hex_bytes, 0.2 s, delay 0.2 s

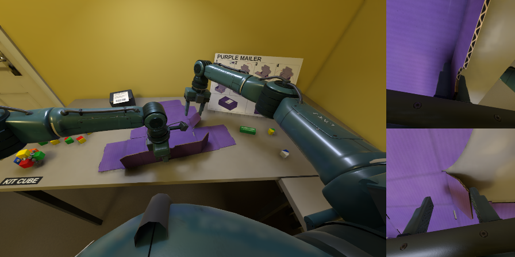R 1 383 516, -19 97 -11, 94 22 25, 60. L -107 427 285, 0 100 1, 24 1 -97, 3. Base. Head -13 43. Camera 444, 0 69 73, 100 0 0

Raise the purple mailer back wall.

80080080080080080073F800800800800800800FF9800800800800800
